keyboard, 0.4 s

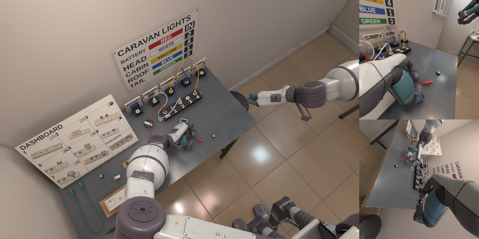R 369 922 515, -7 82 57, -99 0 -13, 8, tips 24 38 133, 26 79 135, 9 55 93. L 73 1095 369, 59 80 -10, -17 0 -99, 9, tips 24 -37 133, 26 -79 135, 9 -55 93. Base. Camera 1911, 0 92 40, 100 0 0

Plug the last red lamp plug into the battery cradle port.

R> x1 L> d1 f1
